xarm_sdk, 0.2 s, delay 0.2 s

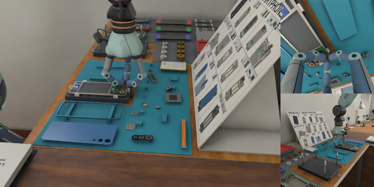R 430 -20 18, 0 0 -100, 86 51 1, 9, tips 0 -12 132, 11 6 132, -11 6 132. Base. Camera 559 -768 399, -11 87 -47, 99 12 0
arm.set_servo_cartesian([429.6, -19.8, 17.9, 179.7, 0.0, 120.8])
arm.set_gripper_position(51)
arm.move_thumb(0.0, -11.9, 132.5)
arm.move_index(10.8, 6.2, 132.4)
arm.move_middle(-10.8, 6.2, 132.4)
base.move(0.0, 0.0, 0.0)

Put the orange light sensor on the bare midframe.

arm.set_servo_cartesian([429.6, -19.8, 20.9, 179.7, 0.0, 120.8])
arm.set_gripper_position(70)
arm.move_thumb(0.0, -13.7, 132.7)
arm.move_index(11.8, 6.6, 132.5)
arm.move_middle(-11.6, 6.7, 132.5)
base.move(0.1, 0.0, 0.0)
